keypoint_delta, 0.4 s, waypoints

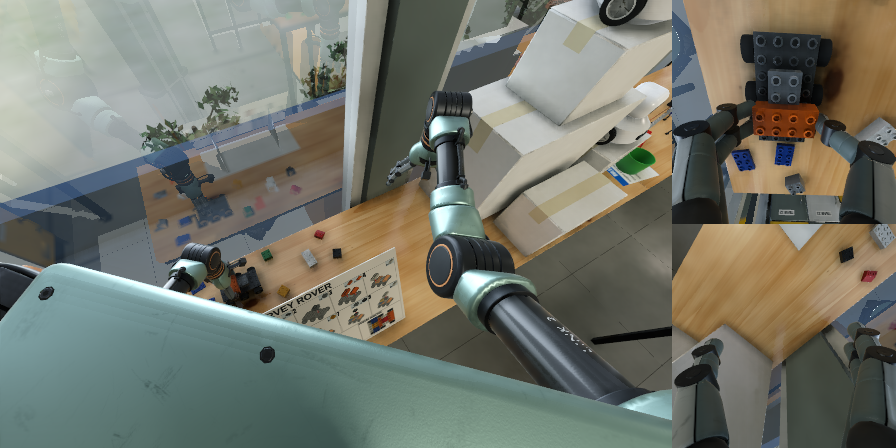R 221 593 458, 0 100 0, -97 0 24, 126, tips 0 -75 146, 12 74 147, -12 74 147. L -338 868 258, -1 100 1, 44 1 -90, 57, tips 0 38 144, 12 -36 146, -12 -36 146. Base. Camera 928, 0 87 49, 100 0 0

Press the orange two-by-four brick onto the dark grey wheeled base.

R500501500500499501500499501 L499498500494500514508501487t500468492i500524495m500524495 B500500500
